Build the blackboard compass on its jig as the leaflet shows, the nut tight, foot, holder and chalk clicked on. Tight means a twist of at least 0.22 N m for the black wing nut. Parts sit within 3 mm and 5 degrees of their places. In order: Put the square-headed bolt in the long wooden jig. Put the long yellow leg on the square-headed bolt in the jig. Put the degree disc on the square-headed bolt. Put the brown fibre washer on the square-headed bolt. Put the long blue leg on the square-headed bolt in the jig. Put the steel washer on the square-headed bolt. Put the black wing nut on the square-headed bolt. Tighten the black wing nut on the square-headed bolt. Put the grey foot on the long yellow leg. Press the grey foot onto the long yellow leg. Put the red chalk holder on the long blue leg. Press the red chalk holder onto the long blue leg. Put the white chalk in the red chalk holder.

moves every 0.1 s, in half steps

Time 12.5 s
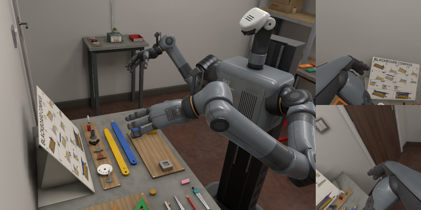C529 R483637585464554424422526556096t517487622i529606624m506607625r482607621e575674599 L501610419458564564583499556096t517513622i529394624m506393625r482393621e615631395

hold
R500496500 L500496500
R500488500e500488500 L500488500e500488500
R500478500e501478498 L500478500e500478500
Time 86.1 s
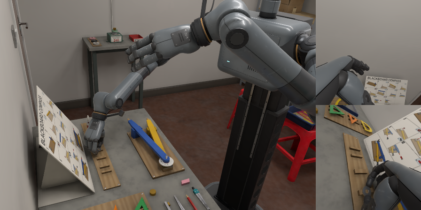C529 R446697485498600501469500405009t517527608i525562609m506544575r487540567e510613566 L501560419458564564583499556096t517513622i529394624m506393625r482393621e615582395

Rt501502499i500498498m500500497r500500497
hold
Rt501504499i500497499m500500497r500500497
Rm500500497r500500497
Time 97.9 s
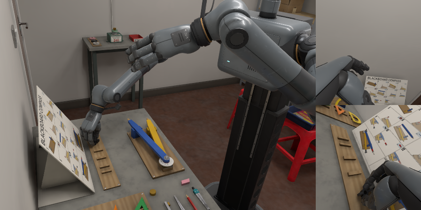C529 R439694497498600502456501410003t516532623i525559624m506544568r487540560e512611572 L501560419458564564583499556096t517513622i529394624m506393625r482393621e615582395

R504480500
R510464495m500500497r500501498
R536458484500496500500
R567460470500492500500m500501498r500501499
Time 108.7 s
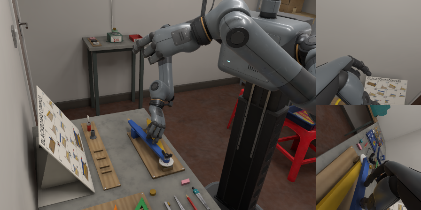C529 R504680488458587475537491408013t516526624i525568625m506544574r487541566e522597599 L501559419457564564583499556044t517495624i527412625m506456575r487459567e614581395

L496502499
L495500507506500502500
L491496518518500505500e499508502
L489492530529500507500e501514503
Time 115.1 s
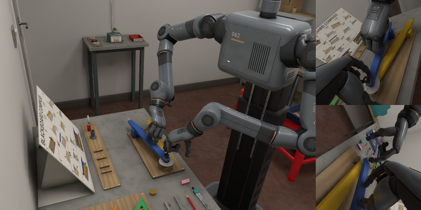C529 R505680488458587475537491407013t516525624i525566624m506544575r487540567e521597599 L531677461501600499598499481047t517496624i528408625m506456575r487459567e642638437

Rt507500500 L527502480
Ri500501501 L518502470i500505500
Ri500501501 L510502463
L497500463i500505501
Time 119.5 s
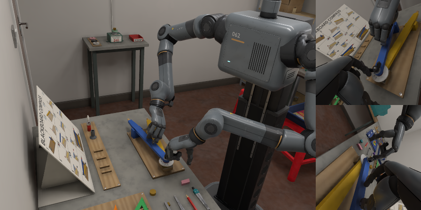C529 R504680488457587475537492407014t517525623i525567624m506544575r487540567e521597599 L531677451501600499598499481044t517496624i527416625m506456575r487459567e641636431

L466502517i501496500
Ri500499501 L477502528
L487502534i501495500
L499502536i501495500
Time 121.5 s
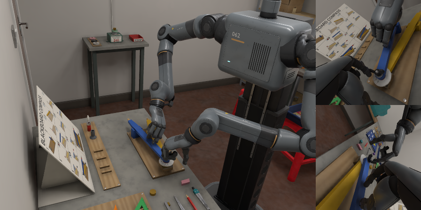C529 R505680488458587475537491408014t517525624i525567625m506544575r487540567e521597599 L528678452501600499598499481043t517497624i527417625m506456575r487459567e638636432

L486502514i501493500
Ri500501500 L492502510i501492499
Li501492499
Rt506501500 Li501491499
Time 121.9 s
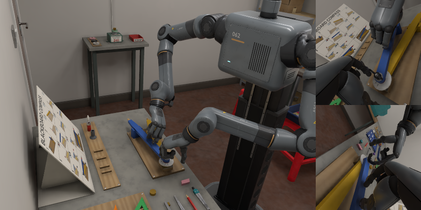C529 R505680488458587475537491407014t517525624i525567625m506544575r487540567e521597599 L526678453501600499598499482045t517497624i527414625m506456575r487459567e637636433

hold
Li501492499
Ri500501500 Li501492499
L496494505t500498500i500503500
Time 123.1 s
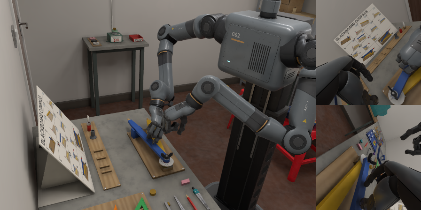C529 R504680488458587475537491407014t517526623i525568625m506544575r487540567e522597599 L525647456500600500598500520019t517479624i526431625m506456575r487459567e626637439

L489490511498438499500t500499500i500501500m500500499r500501500e455490500
Ri500499501 L489524511498438499500t500494499i500504499e464486493
L491560512500438500500t499504502i501491503m500500501r500500501e473490498
L493586508500444500500e487502518
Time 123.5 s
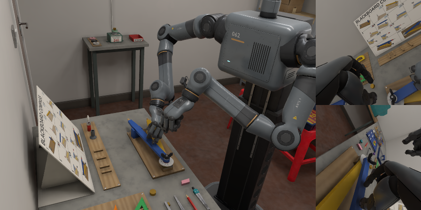C529 R505680488458587475537491407013t517525624i525567625m506544575r487540567e521597599 L523650459500600499578500562010t517473623i525437624m506456574r487460567e618635438

L493598506500456500500e500512534
L495594507500468500500e504512534
L497576503500478500500
L497552501500486500500
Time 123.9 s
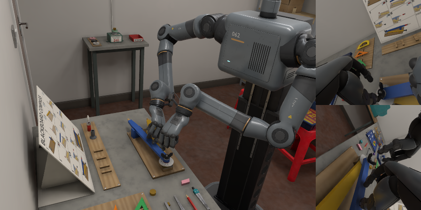C529 R505680488458587475537491408013t517525624i525567626m506544575r487540567e522597599 L523668460501600499560500580014t517475624i525433625m506456575r487460567e619637445

Ri500501499 L496526499
hold
hold
hold
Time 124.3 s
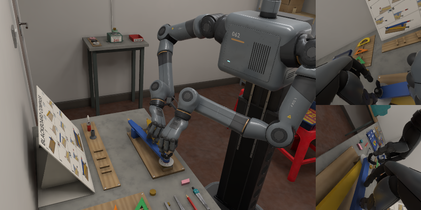C529 R504680488458587475537491407013t517526624i525567625m506544575r487540567e521597599 L522673460500600499557501582014t517476624i525433625m506456575r487460567e619638446

hold
L500514500502480501500
L502528501502464501500
L501536503500474500500
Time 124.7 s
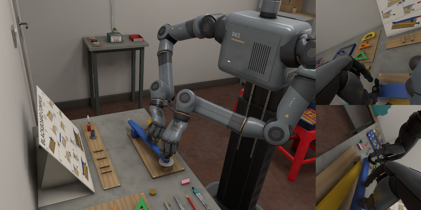C529 R504680488457587475537492407013t517526624i525568624m506544575r487540567e521597599 L523677461500600500543500590014t517476624i525433625m506456575r487460567e618638450

Rt506499500 L497534501500490500500
Ri500499501 L499520497
L499508497
hold
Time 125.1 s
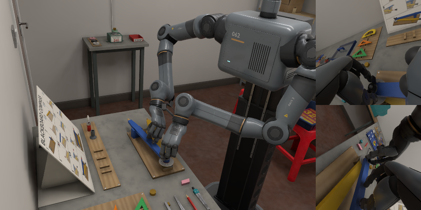C529 R505680488458587475537491408013t517525623i525566625m506544575r487540567e521597599 L523680460500600500541500591014t517476624i525433625m506456575r487460567e618639451

hold
hold
Rt506500501i500502500
Lt500493500i499506500
hold
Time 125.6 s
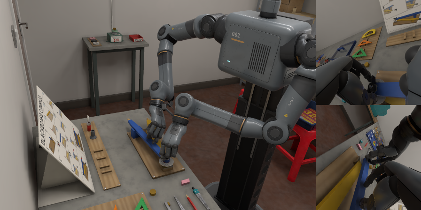C529 R504680488458587475537491408013t517526624i525567625m506544575r487540567e522597599 L523680461500600500541500591013t517474624i525434625m506456575r487460567e618639451

Lt500493500i499506500
Lt500494500i500504500
Lt500495500i500501500
Lt501488496i499513495m500500499r500500499
Lt503477491i498525489m500500497r500500497
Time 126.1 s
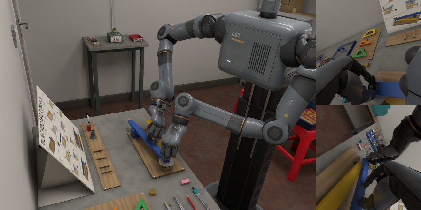C529 R504680488457587475537492407013t517526624i525567625m506544575r487540567e521597599 L523680461500600500541500591003t516467624i525438625m506456575r487460567e618639451

Lt504468485i497533482
Rt505498500i500501500 Lt505469485m500500497r500500497
Lt506468485i497532482m500500497r500500497
Li497532483m500500497r500500497
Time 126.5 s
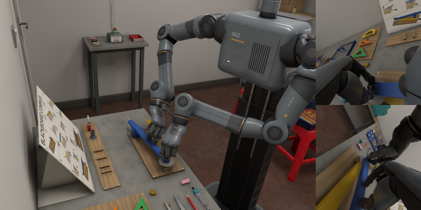C529 R504680488458587475537491407013t517526623i525567625m506544575r487540567e521597599 L523680461500600500541500591001t514466623i525440625m506456571r487460563e617639452

Rt505498501 Lt507469486m500500497r500500497
hold
L501500498500508500500m500500497r500500497
L499500497500524500500
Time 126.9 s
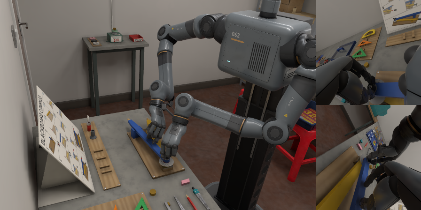C529 R504680488458587475537491407013t517526623i525567625m506544575r487540567e521597599 L523680461500600500543500590001t514466623i525440625m506456568r487460560e618639451

L499500497501546498500e521496450
L498500495501566498500t508468485m500500497r500499499
L498500495500576500500
L497500497502580501500e531474420
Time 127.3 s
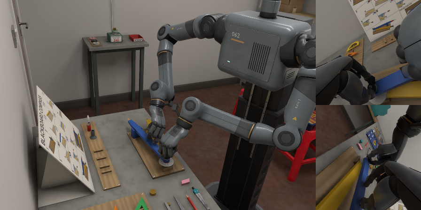C529 R504680488458587475537491407013t517526623i525567625m506544575r487540567e521597599 L523680460500600499577500564001t516466623i525440625m506456564r487459558e624637439

Rt505497501i500501501 L497500497502580501500m500499499r500499499
L496500499502580501500
L496500499500582500500
L496500500500582500500e487440420
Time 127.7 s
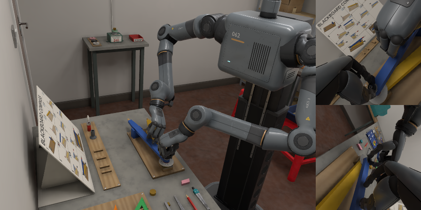C529 R504680488458587475537491407013t517525624i525566625m506544575r487540567e521597599 L522680460500600499600500509002t517466623i525440625m506455563r487458557e627629422

L496500500502582501500
L496500500503582499500
Ri500503500 L495500502503568499500
L497500503503546499500
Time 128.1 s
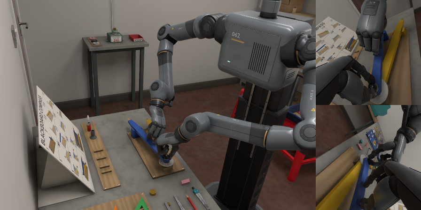C529 R505680488458587475537491407013t517525624i525566625m506544575r487540567e521597599 L521680460500600499589500455003t520467624i525440625m506455563r487458557e620614408

L499500504501532498500t501467485r500499500
Ri500503500 L499500504500526500500
L499500502500526500500
Rt504499501 L499500502501526498500
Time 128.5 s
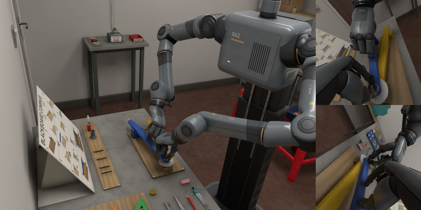C529 R505680488458587475537492407015t517525624i525569625m506544575r487540567e521597599 L521680460500600499578500437003t519467624i525440625m506455563r486457557e615607405

Rt505499501i500501500 L499500502501524498500
Ri500500501 L499500502500520500500
Rt505498501i500499500 L499500502500516500500
L499500502501514498500t500468485
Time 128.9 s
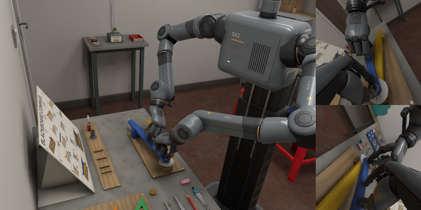C529 R505680488458587475537492407014t517526624i526569625m506544575r487540567e521597599 L521680460500600499569500428003t519467624i525440625m506455563r486457557e612604404

Ri500499500 L499500502501516498500
L499500504500516500500e484484498
Ri500498500 L499500502500518500500
L499500502501522498500
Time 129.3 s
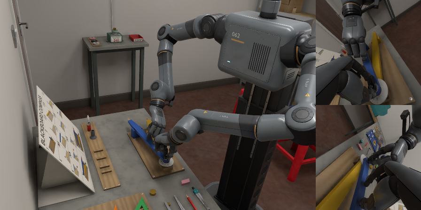C529 R505680488458587475537491407014t517525624i525568625m506544575r487540567e521597599 L521680460500600500560500420002t518466624i525440625m506455563r486457557e608601404

L499500502501520498500
L499500502500516500500
Rt505498500 L499500502500512500500
Ri500498500 L499500502500512500500
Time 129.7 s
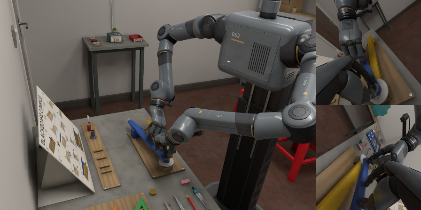C529 R505680488458587475537491407014t517525624i525568625m506544575r487540567e521597599 L521680460500600500551500414002t519467624i525440625m506455563r486457557e606600405

R498500499500500500500 L498500499500498500500
Rt505499500
hold
R500504500t502500500i500501500
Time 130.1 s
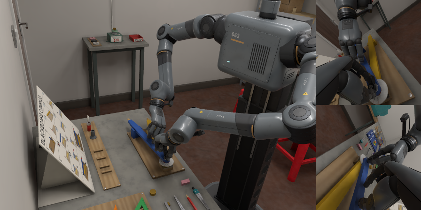C529 R504680488457587475537492408014t520524624i525566625m506544575r487540567e521597599 L521680460500600500553500415002t518466623i525440625m506455563r486457557e607600404

Rt501500501
R500498500
R498486499499502497500t500501500
R498474499498502499500
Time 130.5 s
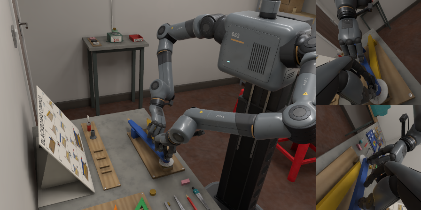C529 R504679488458587475537491407015t520524624i525567625m506544575r487540567e521596599 L521680460500600500553500415002t518466623i525440625m506455563r486457557e607600404

R502474501492502510500t497501500
R504488501487502518500t497500500
R503514503487502518500
R499536502491500514500
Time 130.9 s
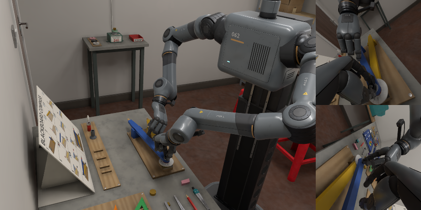C529 R505676488449581469537488408014t517525624i525567625m506544575r487540567e531603604 L521680460500600500553500415002t518466623i525440625m506455563r486457557e607600404

R499540502497500507500
R500532500
R500520500t501500500
hold
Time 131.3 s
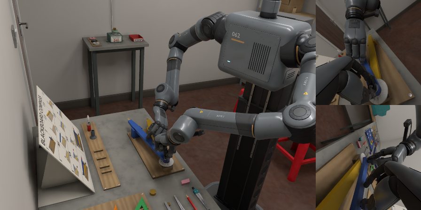C529 R505680488446578467538487408014t515525624i525565625m506544575r487540567e537609603 L521680460499600500553500415002t517466623i525440625m506455563r486457557e607600404

Ri500502500 Lt501468485
Rt503501499
Ri500503501
Rt504502500
hold
Rt504502500i500504501
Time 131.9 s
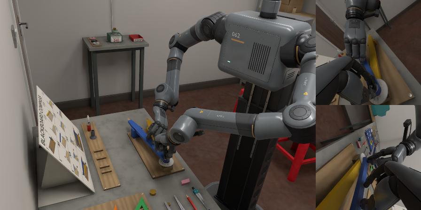C529 R505681488446578467538487408013t515525623i525566625m506544575r487540567e537609603 L521680460499600500553500415002t517466623i525440625m506455563r486457557e607600404

L496500499500498500500t500479492i498522491
Rt505502500 L496500499500486500500t500495499i500505499
Ri500505501 L499498497501476498500t500501500i500499500
L499498497501476498500t500501500i500498500
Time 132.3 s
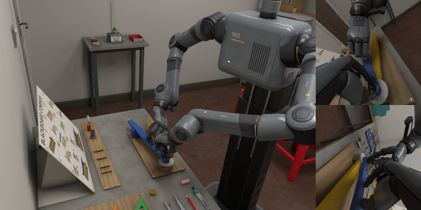C529 R505681488446578467538487408013t515526623i525566624m506544575r487540567e537609603 L521680460500600500563500422005t516468624i525438626m506455563r486457557e609601404

L497494497500482500500t501501499i500498499
Rt506501500 L498478499500490500500t501502500i500498500
Rt506501501 L500466500500494500500t501507500i501494500m500501503r500501502
Ri500505502 L498470499498492499500i500495500m500500506r500502506
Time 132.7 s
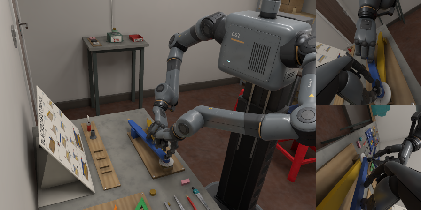C529 R505681488446578467538487408013t516526623i525566625m506544575r487540567e537609603 L521674460499600500569500428011t517473624i525434625m506456565r487458558e612600402

L498482499499490497500t500504500m500500506r500503507
R499518502501502498500t507501500 L498492499501492498500m500500506r500501506
Rt507501500i501506501 Lm500500505r500500504
Lm500501505
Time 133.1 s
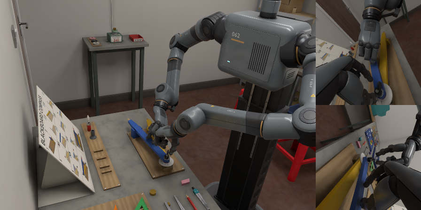C529 R505680488446577467538487408012t516526624i525566625m506544575r487540567e538609604 L521672461500600499573500431015t517475624i525432625m506456572r487459565e613601402

L499502497r500500502
hold
Ri500506501
Rt508500501
hold
Rt508499501 L496506499500504500500
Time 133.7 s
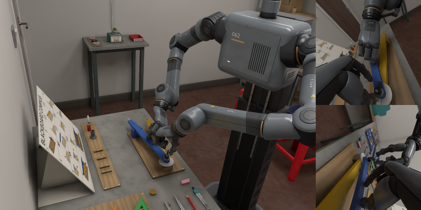C529 R505680489445577467538488408012t516527624i525568625m506544575r487540567e538609604 L521673461500600499572500431014t517475624i525432625m506456575r487459567e613600402

Rt508499500 L496520499500516500500
Rt508498500 L496532499498522499500e474488505
R497518501501500496500 L496536499498514499500
L496530499500506500500
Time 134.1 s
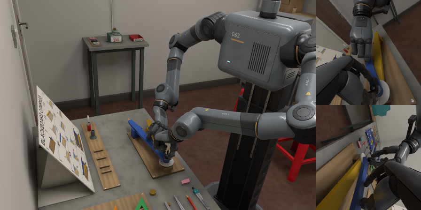C529 R505680488446577467538488408013t516526623i525568625m506544575r487540567e537609604 L521679461500600498564499423014t517475624i525432625m506456575r487459567e609599403

L499518497
Rt508498500i500504500
hold
hold
Ri500503501 L498502499t500496500i500504500
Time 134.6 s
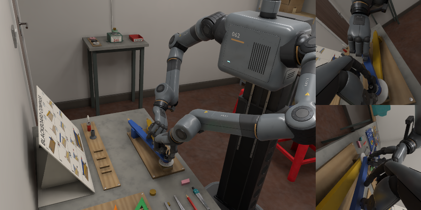C529 R505681488446577467538488408014t516526623i525569625m506544575r487540567e537609603 L521680460500600499563499423014t517475624i525432625m506456575r487459567e609600404

Lt500495500i500505500
Rt508498502 Li500505500
R499518502i500502501 Lt499496500i499505500
Rt509498502 Lt499496500i499505500
